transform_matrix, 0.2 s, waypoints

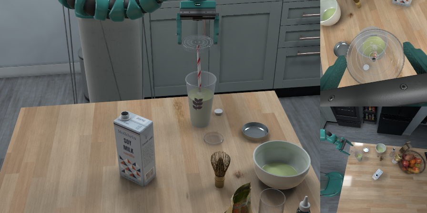R 577 321 271, 67 -9 -74, -12 -99 1, 101. Camera 1893 150 928, -83 3 -56, 6 100 -4
matrix: 0.736 -0.124 0.666 0.577 -0.087 -0.992 -0.088 0.321 0.671 0.007 -0.741 0.271; gripper: 0.101

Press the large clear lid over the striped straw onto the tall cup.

matrix: 0.738 -0.118 0.665 0.576 -0.086 -0.993 -0.081 0.322 0.670 0.002 -0.743 0.262; gripper: 0.091
